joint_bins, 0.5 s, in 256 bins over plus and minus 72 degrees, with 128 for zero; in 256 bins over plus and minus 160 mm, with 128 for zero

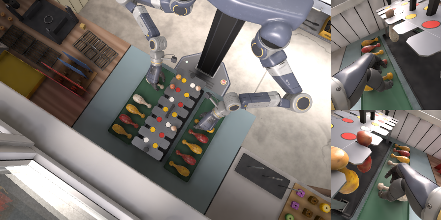R joints 73 73 -109 130 36 -57 76, 396 -142 49, 0 32 -95, 100 0 0, 29, tips 15 16 125, 15 77 126, 6 44 74, -10 40 66, -22 39 60. L joints 63 68 -99 116 43 -58 67, 465 135 45, 0 -31 -95, -100 0 0, 29, tips 15 -17 124, 15 -77 125, 6 -43 74, -10 -40 66, -21 -39 60. Torso joints 509. Base. Camera 706 85 1135, -18 -12 -98, -52 85 0

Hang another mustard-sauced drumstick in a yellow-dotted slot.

128 127 127 128 127 128 128 76 128 128 128 128 128 128 128 128 128 128 128 128 128 128 128 128 128 128 128 128 128 128 77 128 128 128 128 128 128 128 128 128 128 128 128 128 128 128 128 128 128 128
